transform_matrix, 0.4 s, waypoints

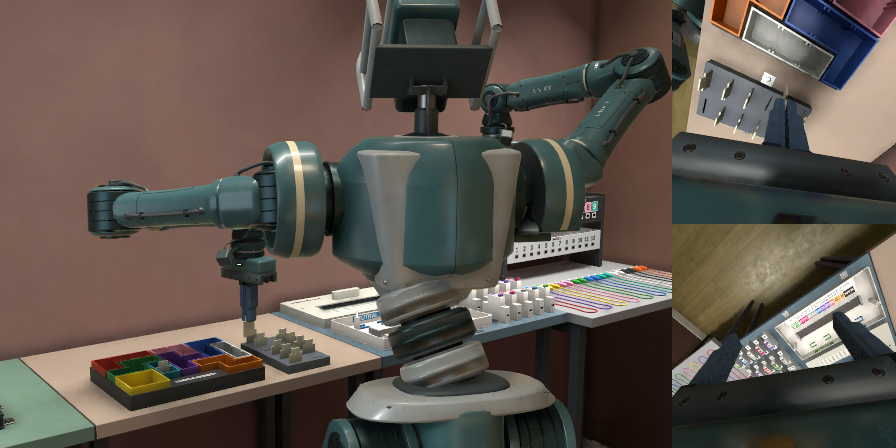R 385 -288 317, 0 0 -100, 0 100 0, 110. L 395 233 95, 1 0 -100, 81 59 1, 1. Base. Camera -1175 444 516, 96 -24 -15, -24 -97 0
right matrix: -1.000 0.000 0.000 0.385 0.000 1.000 0.001 -0.288 0.000 0.001 -1.000 0.317; gripper: 0.110
left matrix: -0.592 0.806 0.006 0.395 0.806 0.592 0.002 0.233 -0.002 0.005 -1.000 0.095; gripper: 0.001
base: 0.000 0.000 0.000

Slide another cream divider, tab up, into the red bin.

right matrix: -1.000 0.000 0.000 0.385 0.000 1.000 0.000 -0.288 0.000 0.000 -1.000 0.317
left matrix: -0.931 0.365 -0.001 0.381 0.365 0.931 -0.002 0.329 0.000 -0.002 -1.000 0.095; gripper: 0.000
